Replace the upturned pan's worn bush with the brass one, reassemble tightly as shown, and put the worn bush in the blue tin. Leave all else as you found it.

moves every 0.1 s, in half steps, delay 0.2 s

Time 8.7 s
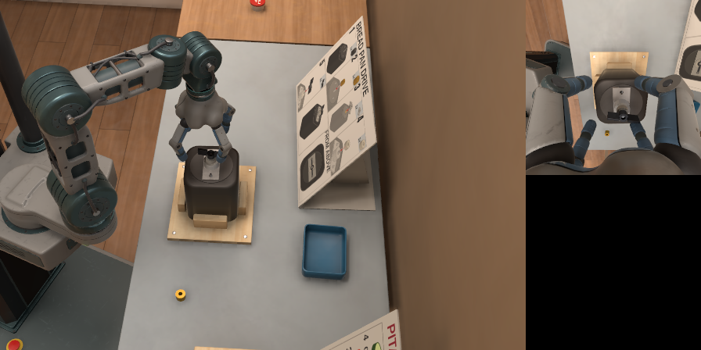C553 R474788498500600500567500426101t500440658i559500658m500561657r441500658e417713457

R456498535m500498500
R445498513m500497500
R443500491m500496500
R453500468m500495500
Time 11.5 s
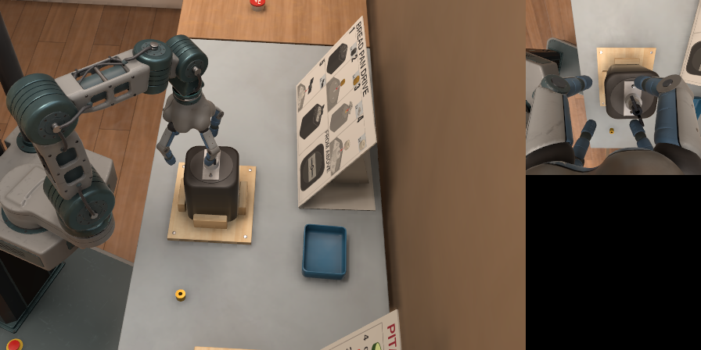C553 R471788493500600500567500426099t500440658i559500658m500558657r441500658e412713452

hold
hold
hold
R510502469500492500500t500506500i494500500m500494500r506500500
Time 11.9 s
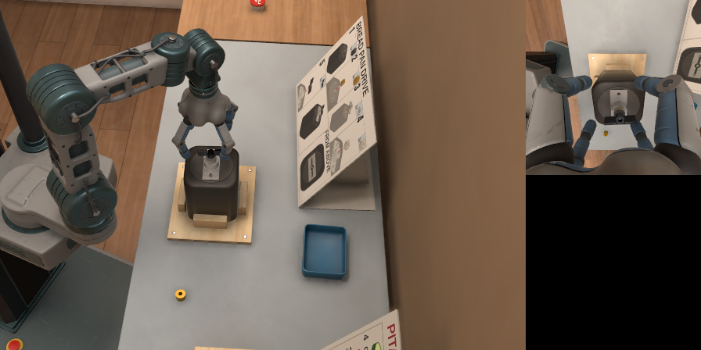C553 R474788496500600500568500426100t500440658i559500658m500559657r441500658e416713455

R520504443500486500500t500512500i488500500m500488500r512500500
R515504452500490500500t500512500m500488500
Rt500512500i488500500m500488500r512500500
R500500500t500512500i487500500m500488500r513500500
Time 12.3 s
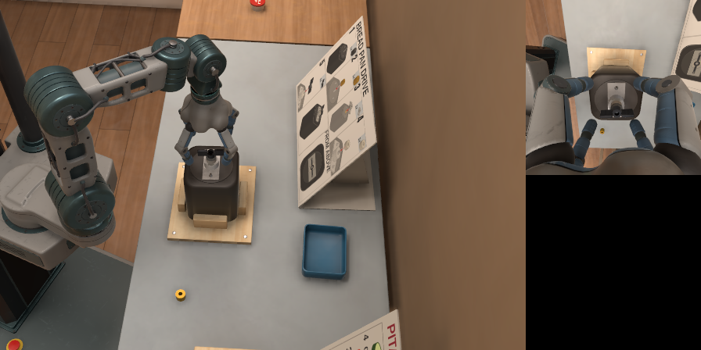C553 R476788489500600500572500431085t500448658i553500658m500553657r447500658e415713452

Rt500512500i487500500m500488500r513500500
Rt500513500i487500500m500488500r513500500
Rt500513500i487500500m500488500r513500500
Rt500512500i487500500m500488500r513500500
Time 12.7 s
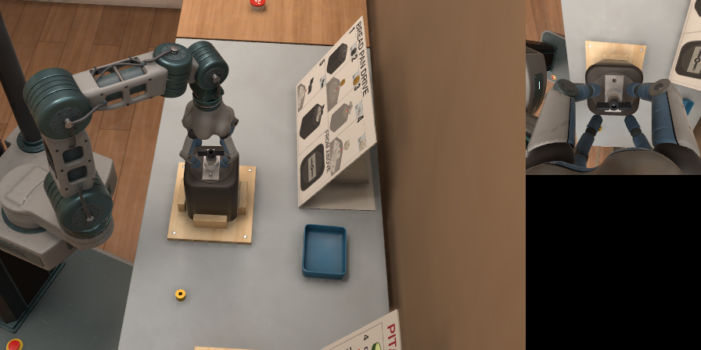C553 R477788488500600500572500431054t500464658i537500658m500538657r463500658e415713452

Rt500506500i494500500m500489500r506500500
Rt500504500i494500500m500495500r506500500
Rt500502499i497500499r503500499
Rt500505498i492500497m500496498r508500497
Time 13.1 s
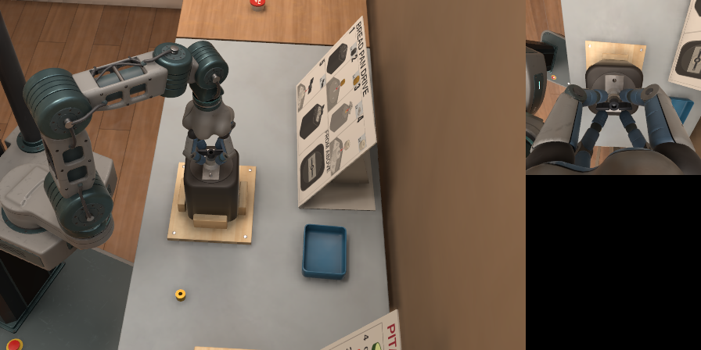C553 R477788488500600500572500431031t500475658i526500658m500525658r474500658e415713452

Rt500506500i494500500m500495500r506500500
Rt500504500
Rt500503501i497500501m500497501r503500501
Rt500504500i496500500m500496500r504500500
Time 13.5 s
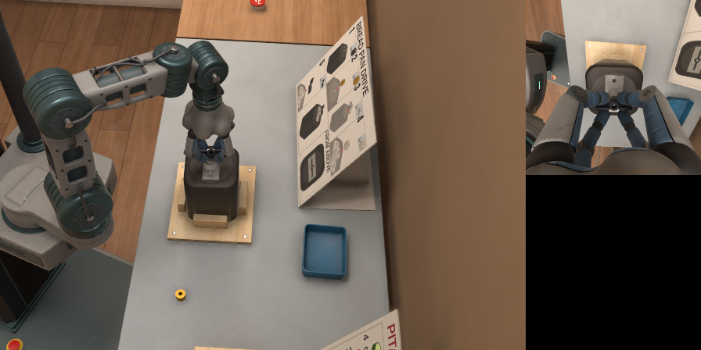C553 R477788488500600500572500431022t500481657i520500657m500521657r480500657e415713452

Rt500504500i495500500m500495500r505500500
Rt500505500i495500500m500495500r505500500
Rt500499500i500500499m500495500r500500499
Rt500502498i495500497m500497498r504500497
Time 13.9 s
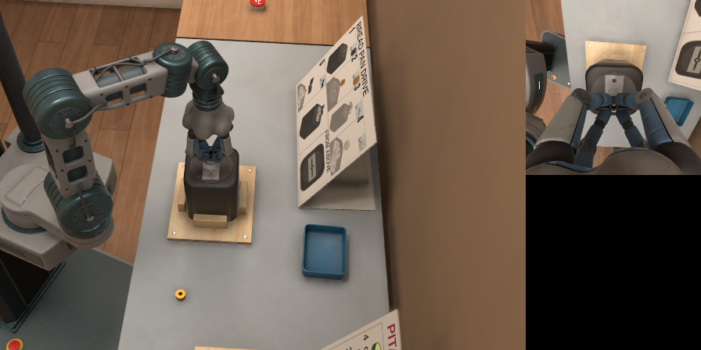C553 R477788488500600500572500431015t500484658i517500658m500518658r483500658e415713452

Rt500505497i491500495m500492495r509500495
Rt500509495i486500493m500489493r514500493
Rt500508496i487500494r513500494
R500498500
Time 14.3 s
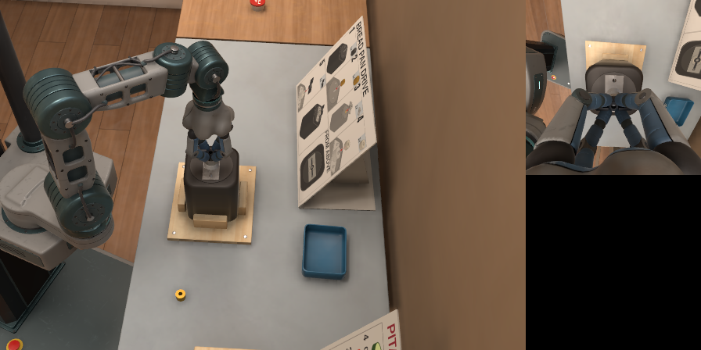C553 R477788488500600500572500431013t500485657i516500657m500516657r484500657e415713452

R500494500t500507497
R500492500
hold
hold
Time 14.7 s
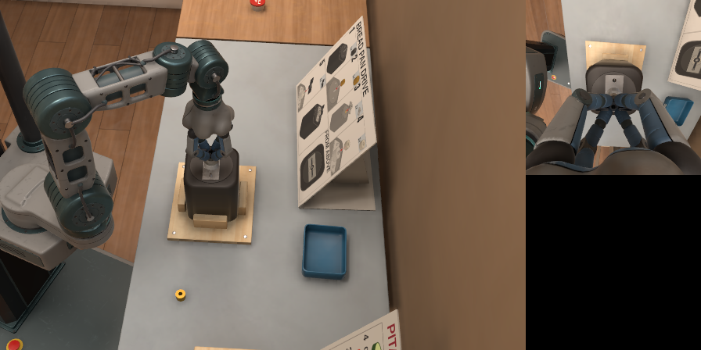C553 R477787488500600500572500431012t500485657i516500657m500516657r484500657e415713452

hold
R500492500
R500484500
R500484500
R502486502
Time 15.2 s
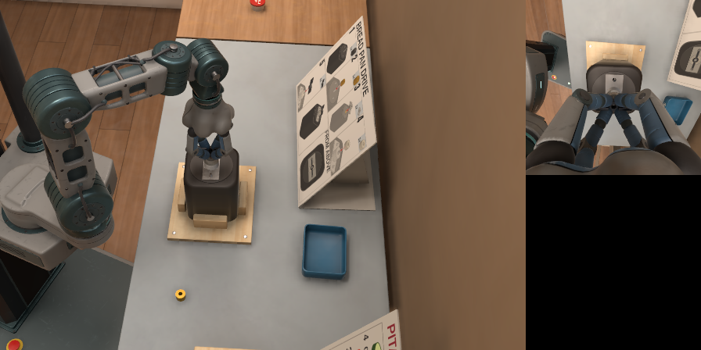C553 R477786488500600500572500431012t500485657i516500657m500516657r484500657e414713452

R509480515
R516476530
R528492552
R538514568i489499494m500492497r511499495
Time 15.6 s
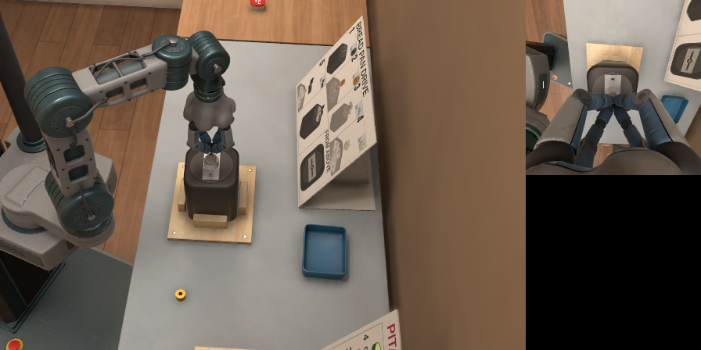C553 R479781492500600500572500431011t500485657i515500657m500515656r485500657e416713454

R544536581
R547548587
R547558587
R545566583
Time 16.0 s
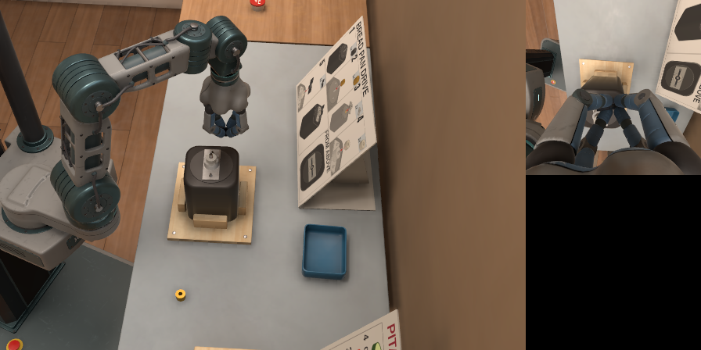C553 R489789510499600499572500431011t500485657i515500657m500515656r485500657e429716467

R540574572i489499495m500492496r511499495
R534580559i489499495r511499495
R524590542i489499495r511499494
R516598528i489499494r511499494e534532526
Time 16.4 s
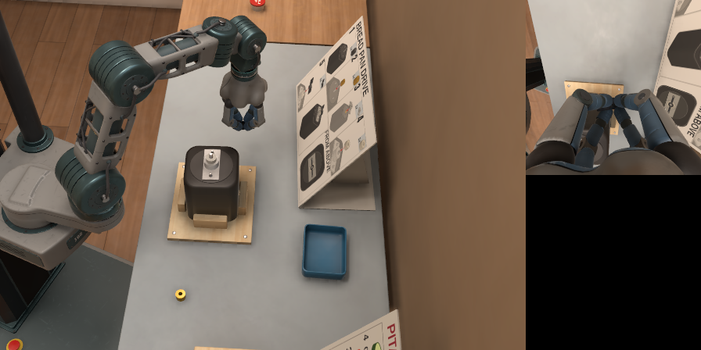C553 R496803523499600499572500431011t500485657i515500657m500515656r485500657e441721481

R507606515i489498494r511498494
R503606506i489498494r511498494
R503590504i489498494r511498494
R502568502i489498494r511498494
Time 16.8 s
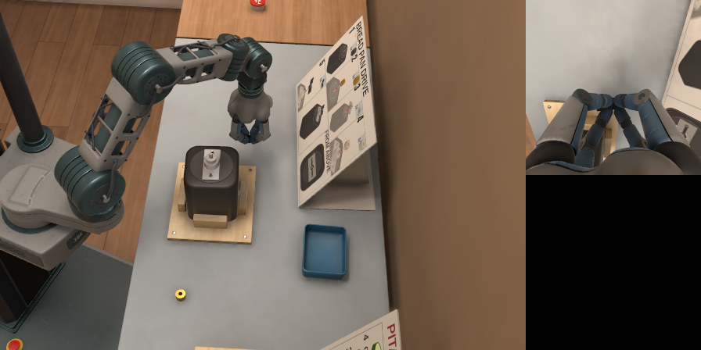C553 R498825527499600499572500431011t500485657i515500657m500515656r485500657e448728487

R500542498i489498494r511498494
R498522498i489498494r511498494
R500510498i490498495r512498494
Ri490498495r511498494
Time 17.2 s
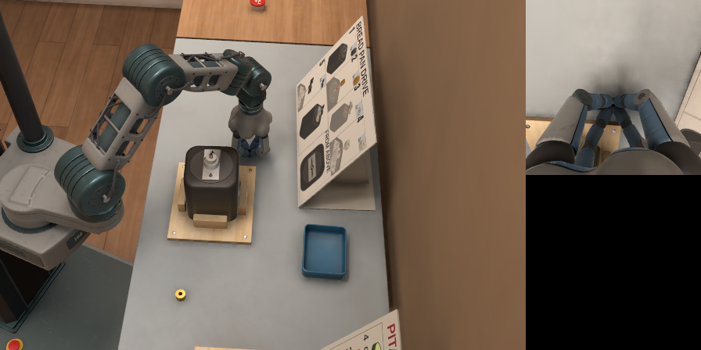C553 R499834527500600500572499431010t500485656i514500656m500515656r485500657e451731489

Ri490498495r511498494
Ri490498495r511498494
Rt500505498i492498497m500495498r509498496
R500508498t500502499i497499499m500498499r503499499
Rt500499500i501500500m500501500r499500500
R500506498t500497500i503500500m500503500r497500500
